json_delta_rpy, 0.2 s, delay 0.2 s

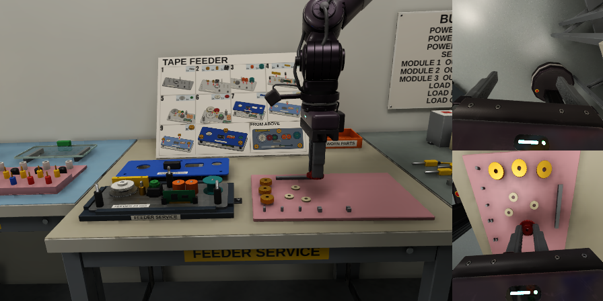R 266 -304 58, 0 0 -100, 64 -77 0, 19. L 486 354 158, 0 0 -100, 0 -100 0, 110. Base. Camera -14 278 307, 63 -71 -31, -76 -65 -4

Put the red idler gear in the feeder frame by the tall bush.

{"right": {"position": {"x": 38.4, "y": 35.0, "z": 7.1}, "grip": 0.00}, "left": {"position": {"x": 0.4, "y": 0.3, "z": -0.3}}}
